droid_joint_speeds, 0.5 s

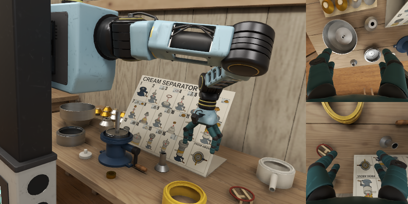R joints 99 82 -122 123 79 -69 -48, 364 -329 156, 0 1 -100, -1 100 1, 89, tips 19 -53 131, 19 53 131, -19 53 131, -19 -53 131. L joints -3 119 -6 119 -67 69 -75, 381 383 303, 1 0 -100, -15 -99 0, 112, tips 19 66 131, 19 -66 131, -19 -66 131, -19 66 131. Torso joints 743. Base. Camera -368 -657 473, 77 59 -22, 62 -78 9

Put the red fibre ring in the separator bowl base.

[-0.33, -0.13, -0.01, -0.90, 0.33, 0.43, -0.81, 0.20, 0.000, 0.000, 0.000, 0.000, 0.000, 0.000, 0.000, 0.000, 0.000, 0.000, 0.000, 0.000, 0.00, 0.00, 0.00, 0.00, 0.00, 0.00, 0.00, 0.00, 0.000, 0.000, 0.000, 0.000, 0.000, 0.000, 0.000, 0.000, 0.000, 0.000, 0.000, 0.000, 0.000, 0.000, 0.000, 0.000]
